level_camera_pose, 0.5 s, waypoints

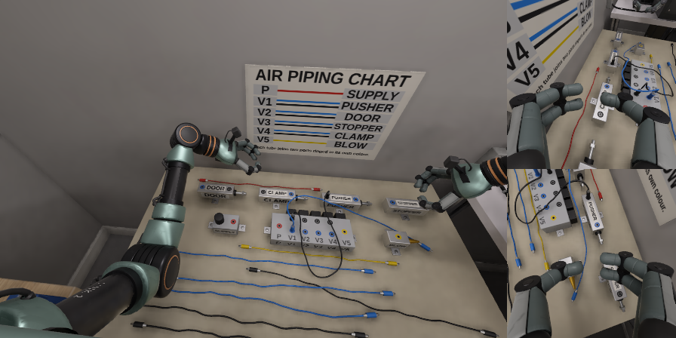R 452 500 347, -46 85 24, 35 -8 93, 21, tips 0 -19 129, 12 19 130, -12 19 130. L 18 504 478, 85 50 14, 17 0 -99, 22, tips 0 20 129, 12 -19 131, -12 -19 131. Base. Camera 675, 0 75 66, 100 0 0
R613625337454585524535492593021t500500500i500500500m500500500 L504626370585550514517500401022t500500500i500500500m500500500 B500500500

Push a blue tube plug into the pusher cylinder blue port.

R636638325489599503509498600021m500501500
